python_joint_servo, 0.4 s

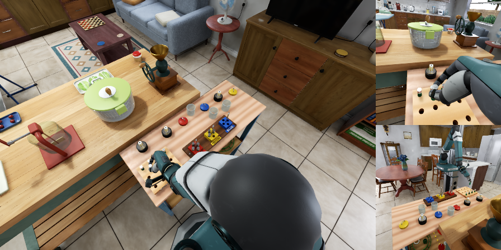R joints -92 29 135 -34 47, 8 499 137, -45 34 -82, 56 83 3, 1, tips 15 35 124, 16 59 125, 6 44 66. Torso joints 726. Base. Head 50 57. Camera -15 226 805, 35 42 -84, 77 -64 0
arm.servo_j([-1.605, 0.506, 2.362, -0.602, 0.828])
arm.gripper.move(0.001)
arm.move_thumb(0.015, 0.035, 0.124)
arm.move_index(0.016, 0.059, 0.125)
arm.move_middle(0.006, 0.044, 0.066)
torso.move(0.726)
base.move(0.000, 0.000, 0.000)
head.move(0.872, 0.995)

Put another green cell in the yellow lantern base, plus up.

arm.servo_j([-1.398, 0.404, 2.410, -0.545, 0.829])
arm.gripper.move(0.000)
arm.move_thumb(0.016, 0.045, 0.121)
arm.move_index(0.018, 0.051, 0.123)
arm.move_middle(0.006, 0.044, 0.063)
